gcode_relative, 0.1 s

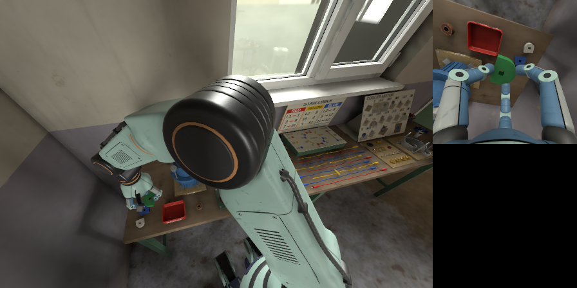R 383 309 881, 2 0 -100, 46 89 1, 37, tips 0 -29 146, 22 16 145, -19 13 145. Base. Head -26 46. Camera 51 175 1427, 63 -30 -72, -44 -90 0

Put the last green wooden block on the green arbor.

G91 G1 X-3.0 Y-0.4 Z-1.1 A0.2 B0.0 C-1.1 S21.5
M100 (index) 0.9 -1.1 -0.5
